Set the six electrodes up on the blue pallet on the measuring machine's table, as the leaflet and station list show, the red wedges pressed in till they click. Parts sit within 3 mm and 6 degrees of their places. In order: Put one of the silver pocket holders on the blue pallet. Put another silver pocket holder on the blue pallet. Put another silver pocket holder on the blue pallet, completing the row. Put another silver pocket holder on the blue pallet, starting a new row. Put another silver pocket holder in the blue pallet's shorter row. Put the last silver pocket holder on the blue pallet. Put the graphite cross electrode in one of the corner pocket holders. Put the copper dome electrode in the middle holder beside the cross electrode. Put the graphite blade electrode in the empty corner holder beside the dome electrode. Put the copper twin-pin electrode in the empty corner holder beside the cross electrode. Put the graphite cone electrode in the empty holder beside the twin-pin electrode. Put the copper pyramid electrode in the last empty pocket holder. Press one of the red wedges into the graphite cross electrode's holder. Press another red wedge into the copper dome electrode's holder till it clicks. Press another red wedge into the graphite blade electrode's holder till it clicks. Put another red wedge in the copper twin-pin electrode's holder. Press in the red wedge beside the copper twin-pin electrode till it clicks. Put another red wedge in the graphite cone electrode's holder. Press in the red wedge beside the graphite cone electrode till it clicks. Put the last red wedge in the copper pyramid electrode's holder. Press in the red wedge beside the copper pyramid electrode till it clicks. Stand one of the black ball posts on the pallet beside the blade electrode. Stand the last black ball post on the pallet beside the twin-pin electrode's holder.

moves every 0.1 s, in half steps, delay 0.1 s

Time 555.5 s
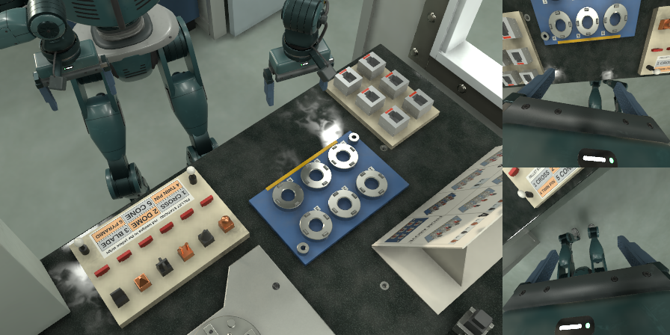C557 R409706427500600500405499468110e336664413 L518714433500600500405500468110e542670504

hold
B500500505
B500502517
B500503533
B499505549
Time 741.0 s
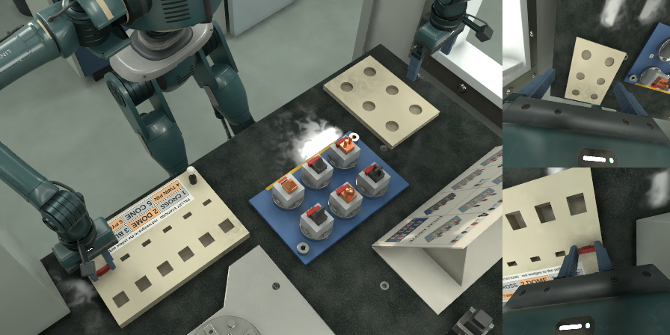C557 R417760354511598486420500440031e355682407 L595725462500600500424500435110e569673532

R500456500
R502422500
R504400500
R516394505
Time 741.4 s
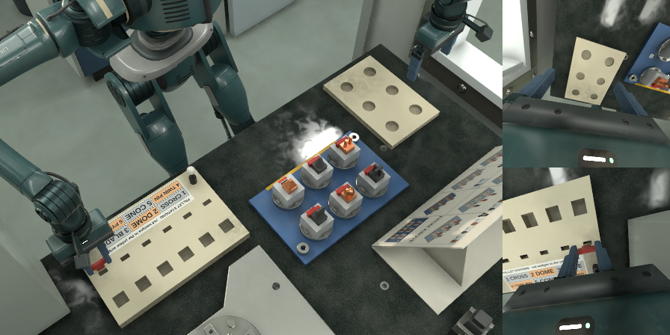C557 R417748354511598486420500440031e353682408 L595725462500600500424500435110e569673532

R537406514
R565432529
R588460540
R600484548
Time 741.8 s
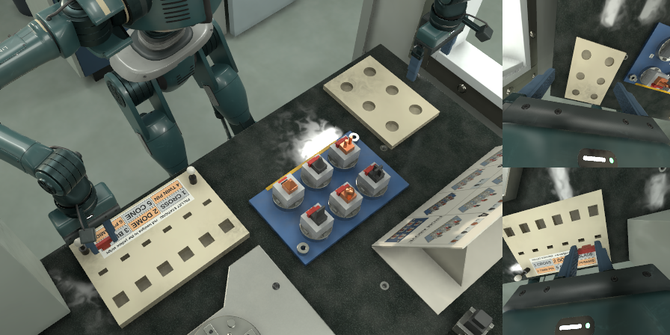C557 R426730358510598486420500440031e355681406 L595725462500600500424500435110e569673532

R606496549e558494449
R606502551502500498500e566488449 Le498492500
R604502549 Le500506502
R604500549
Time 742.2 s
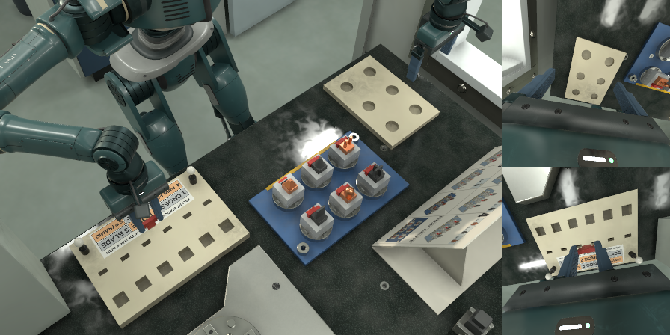C557 R448729369510599486420500440031e367680396 L595725462500600500424500435110e569672532

R604502551
R606502551
R606500549
R604500549
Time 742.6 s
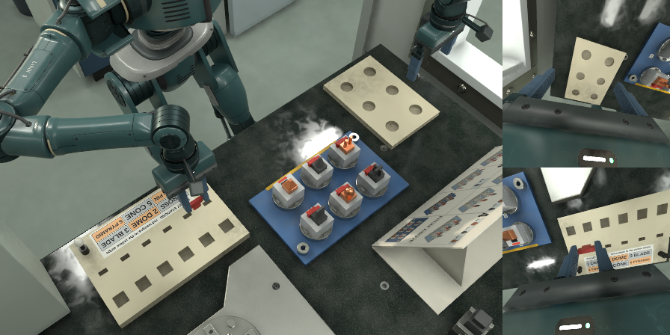C557 R470729380510599486420500440031e386679386 L595725462500600500424500435110e569674532

R602502550
R604502551
R606502551e612492499
R606502551
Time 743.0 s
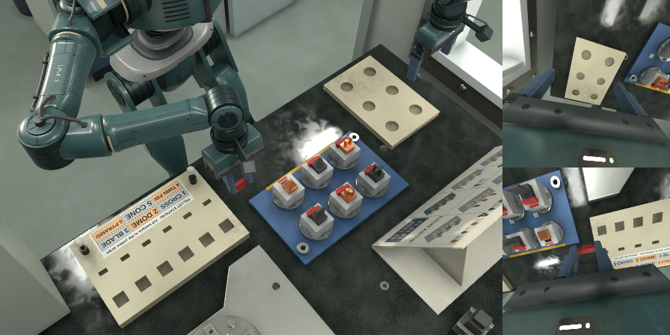C557 R492730390510599486420500440031e409679382 L595725462500600500424500435110e569674532

R600508548
R580524539
R555538528
R529538515
